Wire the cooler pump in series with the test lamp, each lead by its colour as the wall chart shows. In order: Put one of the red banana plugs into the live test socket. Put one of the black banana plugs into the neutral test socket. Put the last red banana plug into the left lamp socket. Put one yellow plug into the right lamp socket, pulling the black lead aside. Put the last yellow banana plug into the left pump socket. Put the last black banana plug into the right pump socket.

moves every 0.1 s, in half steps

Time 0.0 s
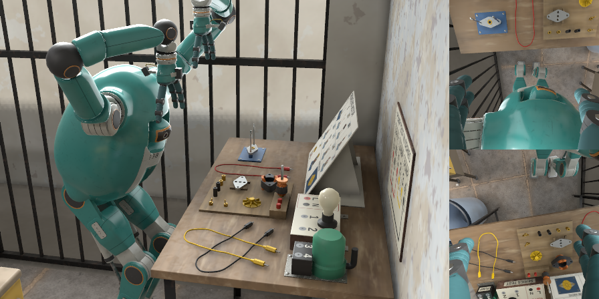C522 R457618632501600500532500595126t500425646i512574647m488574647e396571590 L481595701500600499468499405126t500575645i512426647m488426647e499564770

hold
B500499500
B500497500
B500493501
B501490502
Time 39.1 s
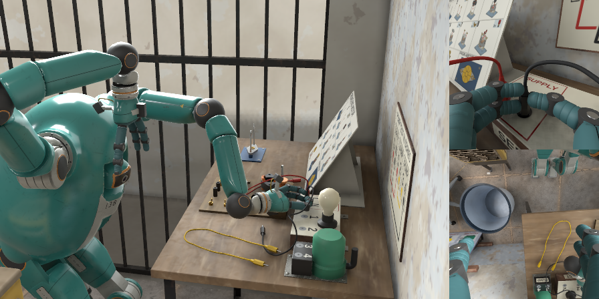C522 R443619543501600500522500597126t500425646i512574647m488574647e386571494 L559677599589513544544504410004t500512630i512492630m488490631e488619626

Lt500506500i500491500m500493499
Lt500507501i500490501m500492500
Lt500507501
Lt500503500
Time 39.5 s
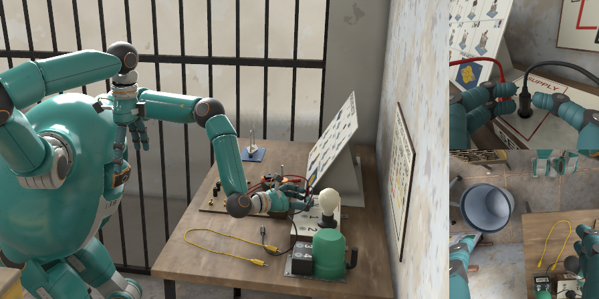C522 R442618543501600500522500597126t500425646i512574647m488574647e386571494 L559677599589513544544504410019t500519630i512483631m488483631e488619626

Li500499500m500499500
L498500499
L493498496
L487496491t500499500
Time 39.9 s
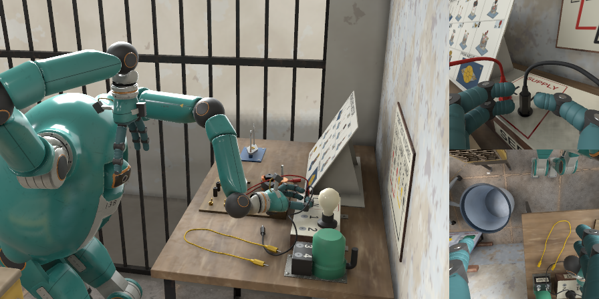C522 R442618543501600500522500597126t500425646i512574647m488574647e386571494 L558677598589513544544504410021t500520629i512482631m488482631e487619625

L478490486
L470486485
L474480489493498501500
L482474495482494500500t500504500i500496500m500496500
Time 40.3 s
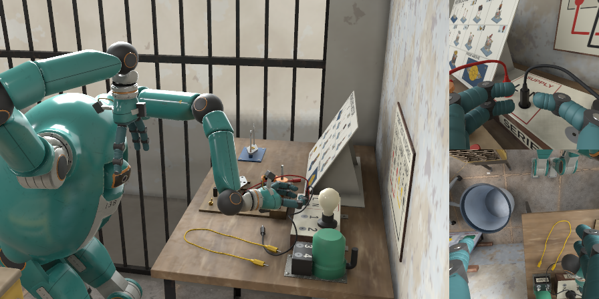C522 R442618543501600500522500597126t500425646i512574647m488574647e386571494 L553673596588515544545501411020t500519629i512482631m488482631e487616624

L482458509466488501500t500513500i500488500m500487500
L478442520452484502500t500516505i500480509m500480509
Re498500499 L480436535442480504500t500518513i500478516m500478516e513422567
L484442545437474504500t500515514
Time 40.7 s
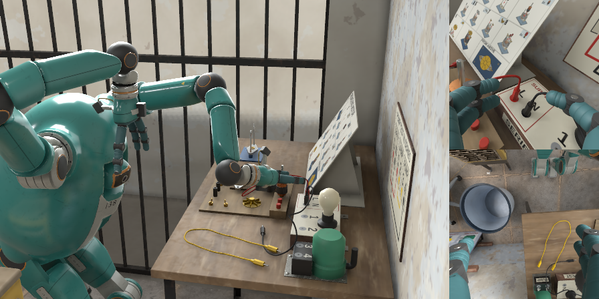C522 R442618543501600500522500597126t500425646i512574647m488574647e386571494 L549662601582534546556471422062t500538639i512459643m488459643e489602634

L485450551436470501500i500493506m500493506
L490456555439466500500t500504504
L493462557439462500500
L495468558439458500500
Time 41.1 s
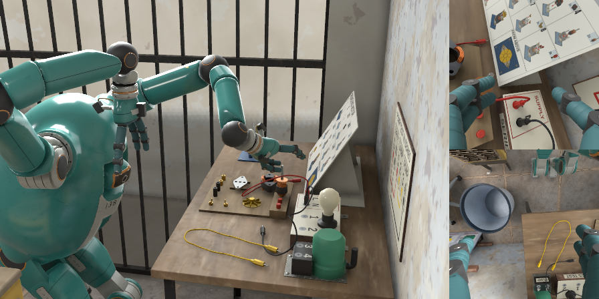C522 R442618543501600500522500597126t500425646i512574647m488574647e386571494 L546653613569557545572443461072t500545646i512455646m488455646e491593654

L499472560442456500500t500501500
L502478562445454499500
L506486564445450499500t500501500
L509490565446448500500e491498574
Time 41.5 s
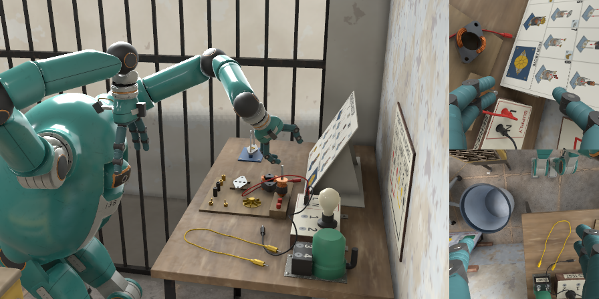C522 R442618543501600500522500597126t500425646i512574647m488574647e386571494 L547649627554575538577438515073t500546646i512455646m488455646e491592673

L511496566448446500500
L514504565450444501500
L518514565452440502500
L521520565454438501500
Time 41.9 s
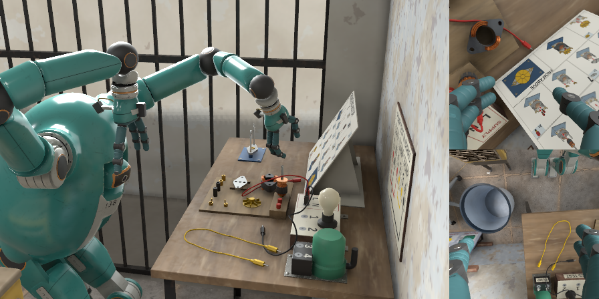C522 R442618543501600500522500597126t500425646i512574647m488574647e386571494 L550651641538588527559454566073t500546646i512455646m488455646e489594688

L521530565458436503500
L524538564459436506500
L524548559461434507500
L523560557462434508500
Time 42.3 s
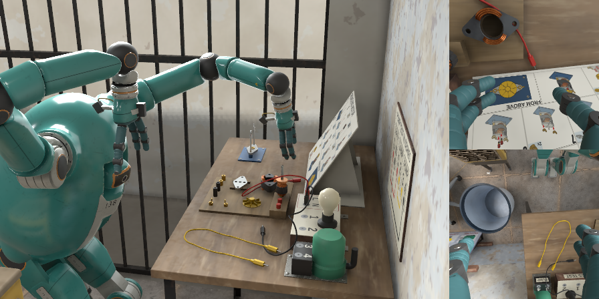C522 R442618543501600500522500597126t500425646i512574647m488574647e386571494 L555660654523596513519482596073t500546646i512455646m488455646e488600698

L521572551466434510500e499536524
L518580543469438511500e501534516
L512576529478450509500
L507564517486466506500
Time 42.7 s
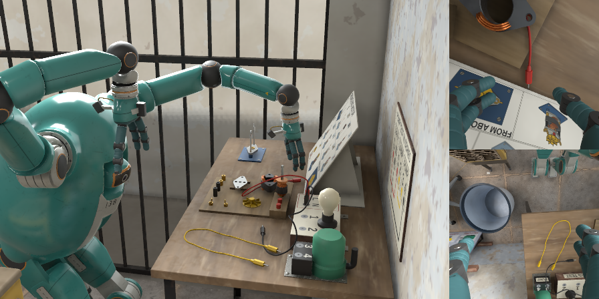C522 R442618543501600500522500597126t500425646i512574647m488574647e386570494 L558676661512599501478502598073t500546646i512455646m488455646e488608702

L503548508494482504500
L501528503
L500512500500500500500
hold
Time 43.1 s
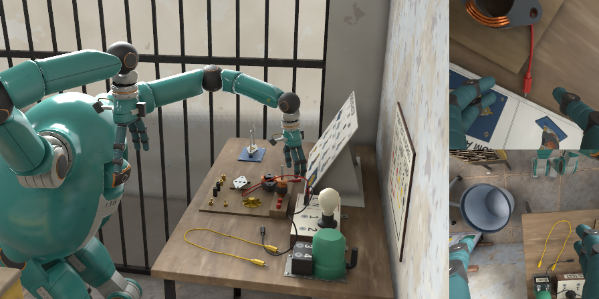C522 R442618543501600500522500597126t500425646i512574647m488574647e386570494 L558682662511599500473503596073t500546646i512455646m488455646e489611702

hold
L498504517502502501500
L495510536506504501500
L494518546508504502500
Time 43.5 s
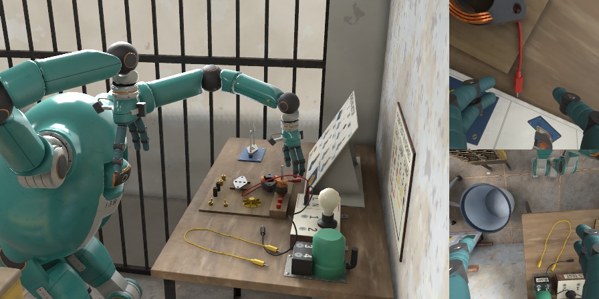C522 R442618543501600500522500597126t500425646i512574647m488574647e386570494 L558683667511599502475501597073t500546646i512455646m488455646e488612703

L494522542506504501500
L496524525
L498524508502502501500
L499522502
